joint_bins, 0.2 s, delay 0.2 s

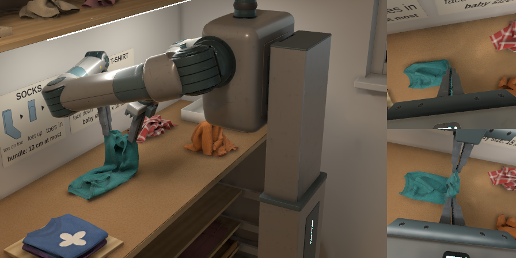R joints 71 20 -94 128 -132 103 105, 489 -38 143, 39 -6 -92, -1 -100 6, 4. L joints 73 10 -81 84 -104 92 72, 604 -41 143, -6 -5 -100, 0 -100 5, 5. Torso joints 797. Base. Camera -591 1394 892, 47 -80 -37, -86 -50 -1

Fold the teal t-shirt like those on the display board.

138 116 118 120 137 123 137 13 126 138 131 135 130 125 125 14 128 128 128 128
